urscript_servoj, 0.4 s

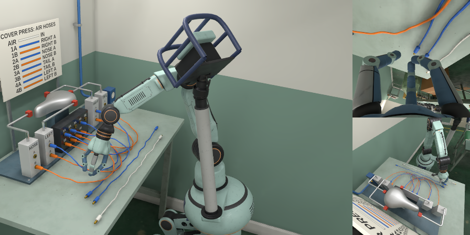R joints -35 3 109 9 39 -139, 383 319 92, 14 36 -92, -97 25 -5, 18, tips 0 -34 147, 7 4 147, -7 4 147. Torso joints 84. Base. Camera -205 1296 919, 23 -87 -44, -95 -30 10
servoj([-0.6156, 0.0577, 1.8986, 0.1603, 0.6765, -2.4289])
rq_move(223)
set_thumb([0.000, -0.034, 0.147])
set_index([0.007, 0.004, 0.147])
set_middle([-0.007, 0.004, 0.147])
set_torso([0.084])
set_base([0.000, 0.000, 0.0000])

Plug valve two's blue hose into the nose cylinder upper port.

servoj([-0.6734, 0.1203, 1.9168, 0.1830, 0.6332, -2.5397])
rq_move(224)
set_index([0.007, 0.004, 0.146])
set_middle([-0.007, 0.004, 0.146])
set_base([0.000, 0.000, -0.0001])
